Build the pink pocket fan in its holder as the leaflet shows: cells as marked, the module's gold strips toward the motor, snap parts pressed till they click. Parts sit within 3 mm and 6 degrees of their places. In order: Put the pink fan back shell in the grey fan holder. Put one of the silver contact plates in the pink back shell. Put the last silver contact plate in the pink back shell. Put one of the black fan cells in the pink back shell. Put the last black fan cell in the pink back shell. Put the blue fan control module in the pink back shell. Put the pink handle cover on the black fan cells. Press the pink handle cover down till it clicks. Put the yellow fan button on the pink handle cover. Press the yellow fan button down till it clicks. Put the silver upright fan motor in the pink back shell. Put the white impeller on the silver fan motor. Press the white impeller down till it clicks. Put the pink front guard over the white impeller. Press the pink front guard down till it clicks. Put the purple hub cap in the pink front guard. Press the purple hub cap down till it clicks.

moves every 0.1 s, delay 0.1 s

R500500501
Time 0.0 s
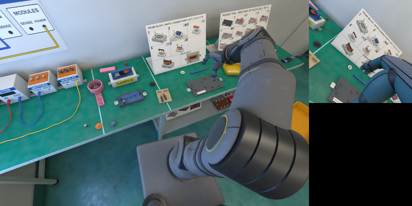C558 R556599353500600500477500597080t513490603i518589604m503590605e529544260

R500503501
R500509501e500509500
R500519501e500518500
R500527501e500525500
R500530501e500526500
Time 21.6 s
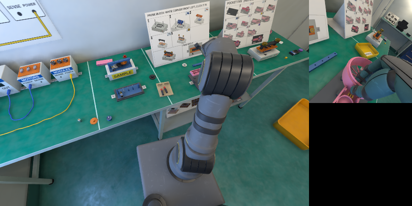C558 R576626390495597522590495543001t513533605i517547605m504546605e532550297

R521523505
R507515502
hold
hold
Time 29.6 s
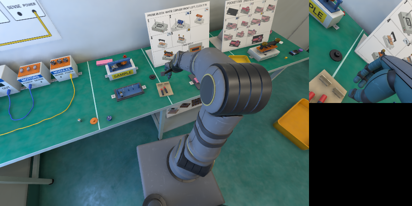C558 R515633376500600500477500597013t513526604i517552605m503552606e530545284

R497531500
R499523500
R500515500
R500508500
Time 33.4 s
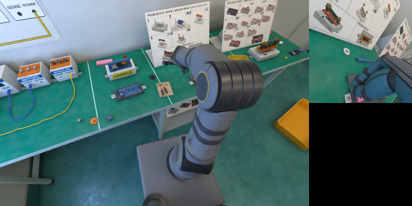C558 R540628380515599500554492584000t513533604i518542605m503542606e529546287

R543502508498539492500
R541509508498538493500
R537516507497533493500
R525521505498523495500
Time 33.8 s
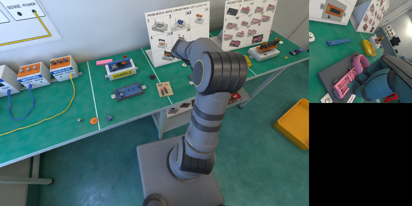C558 R555629382520597489585488551000t513533604i518542605m503542606e531551300

R513521502498512497500
R504515500
Rt502509498
hold
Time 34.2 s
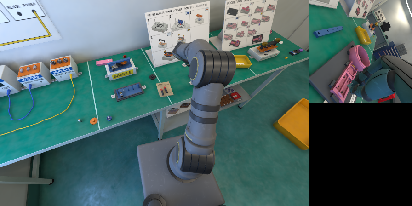C558 R560636383522596484592486537000t513533604i518542605m503542606e531557309

hold
hold
R500502500501499501500
R500506500502498502500
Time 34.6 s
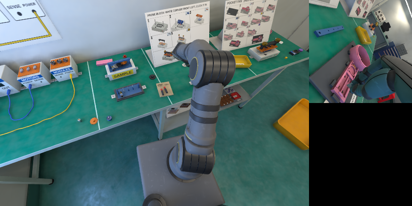C558 R560636383522596484592486537000t514533605i519542606m503542606e531557309

R501509499502497502500
R501511499502497502500
R501510500
R500509500
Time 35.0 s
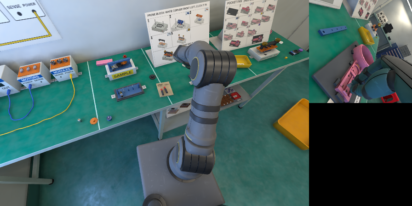C558 R560639383520597487591487540000t514533605i519543606m503542606e532557308

R500507500
R500505500
R500503500
R499501500
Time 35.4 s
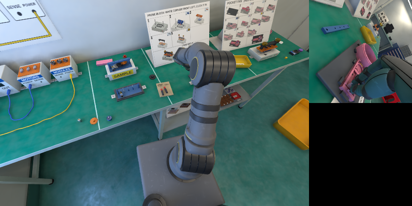C558 R560642383520597487591487540000t514533605i519543606m503542606e532557309

R498500500
R498500500
R498500501
hold
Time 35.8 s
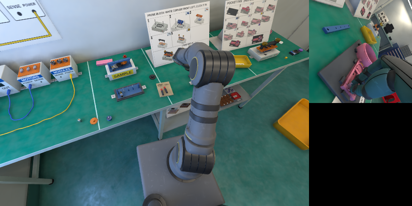C558 R559642383520597487591487540000t514533605i519543606m503542606e532557309

R499500502
R499500502501500500500
R500501501505500502500
R501501499508500503500
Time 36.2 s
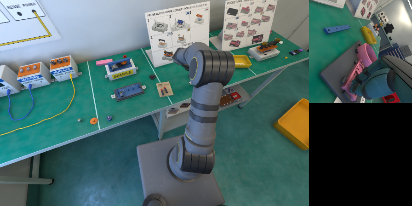C558 R559642383520597488591487540000t514533605i519543606m503542606e531557310

R502501497510499504500
R502501496510498504500
R501501497508498504500
hold
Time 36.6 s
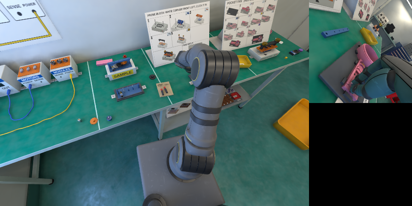C558 R559643383515599500591486540000t514533605i519543606m503543606e532555306

hold
Rt500509497m500498499
hold
Rt500507497i499495498
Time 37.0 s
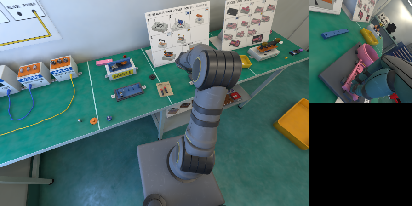C558 R559643383514599502591487540000t514533605i519543606m503543606e532554305

Rt500502499i500498499m500499499
Rt500499500i500501500m500501500
Rt500499500
Rt500498500i500502500m500502500
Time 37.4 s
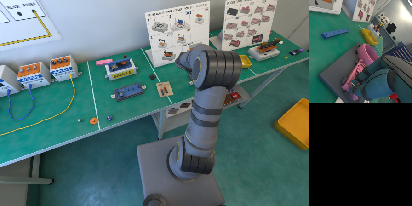C558 R559643383514599502591487540000t514532605i519544606m503544606e532554305

Rt500497500i500502500m500503500
Rt500494500i500507500m500507500
Ri500508500m500508500
Ri499506500
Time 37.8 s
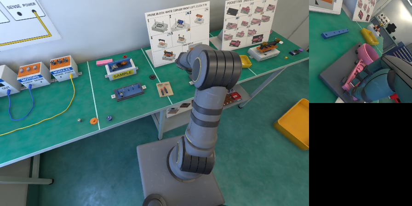C558 R559643383514599502591487540007t513528605i519548606m503548606e532554305

Rt499499500
Rm500501500
hold
Rm500500499
R501496500
R501492500
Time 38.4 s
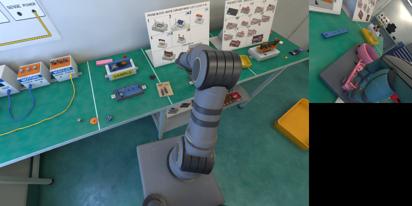C558 R559643383514599502591487540013t513526605i518552606m503552606e532554305

R501481500
R501472500500500501500
R503467497499500506500
R504469494498500511500
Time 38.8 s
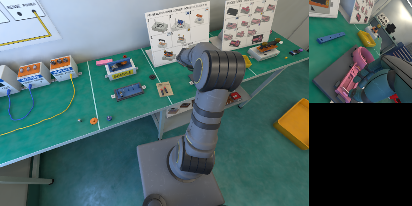C558 R560636382513599502591487540013t513526605i518552606m503553605e532552302

R504477494498499512500
R503485496499499509500
R502492498
hold
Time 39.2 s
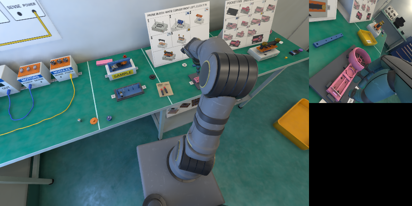C558 R560628381501600500591499541013t513526605i518552606m503553605e533549296

hold
R500500501
hold
R499500501
R495500500500497500500
R489500499500492500500
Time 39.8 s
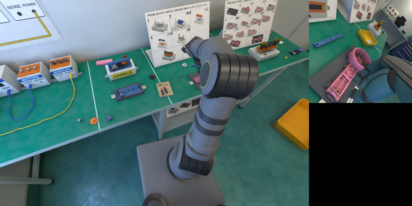C558 R560628381500600500591500541013t513526605i518552606m503553605e533549295

R478500497500484500500
R468500496500476500500
R459500495499469500500
R454500495499466500500
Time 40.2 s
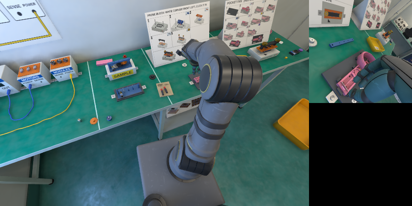C558 R552628379500600500581500559013t513526605i518552606m503553605e532548292

R451500495500464500500
R450500495500464501500
R451500495500464501500
R451500495500464501500
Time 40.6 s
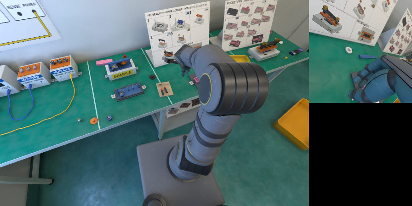C558 R535628378500600500549500587013t513526605i518552606m503553605e530545285

R451500495500463500500
R452500495500464500500
R454500496500465500500
R458500496500469501500
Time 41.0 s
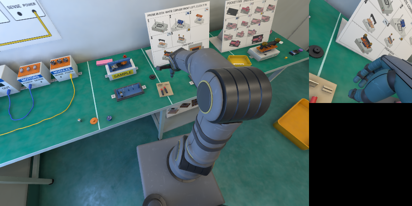C558 R518628375501600500507500600013t513526605i518552606m503553605e528544281

R467499497500475501500
R477499498499483501500
R487500500499491501500
hold
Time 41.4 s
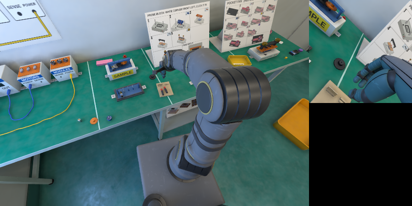C558 R507628374501600500479500598013t513526605i518552606m503553605e528544281

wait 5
R501500500
hold
hold
hold
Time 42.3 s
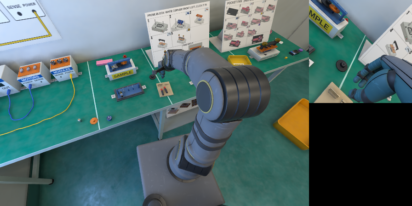C558 R507628374500600500478500597013t513526605i518552606m503553605e528545281

R500506500
R498513499
R495524498
R494532498500501500500
R495535498
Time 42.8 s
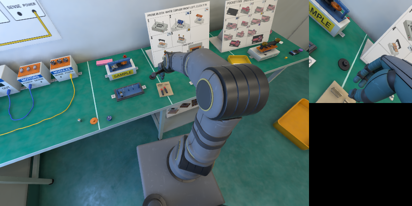C558 R506632374500600500478500597013t513526605i518552606m503553605e528545283

R497532499
R499523500
R500515500
hold
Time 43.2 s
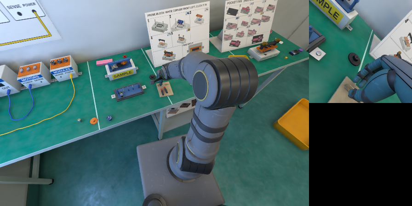C558 R505643373500600500479500598013t513526605i518552606m503553605e528547289

R500503500
hold
hold
hold
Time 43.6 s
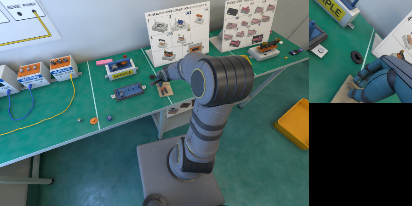C558 R505645373500600500479500598013t513526605i518552606m503553605e528547291

Rt500504500i500496500m500497500
Rt500506500i500494500m500495500
Rt500506499i500494499
Rt500506499i500493499m500495500
Rt500506500i500494500m500495500
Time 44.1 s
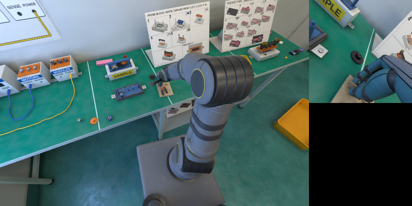C558 R505645373500600500479500598004t513531605i518547606m503549605e528547291

Rt500504500m500495500
Rt500501499i500499499m501499499
R501501500t501504497i499496497m501498498
R501500500t501505497
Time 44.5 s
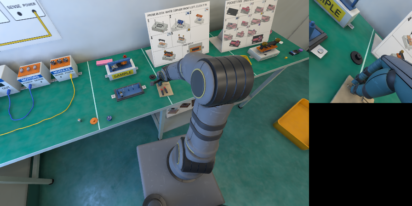C558 R504645373500600500479500598000t513534605i518544606m503546606e528547291

R501497500t501507498i499495498m500497499
R500493500
R500485501t501505499
R500476501
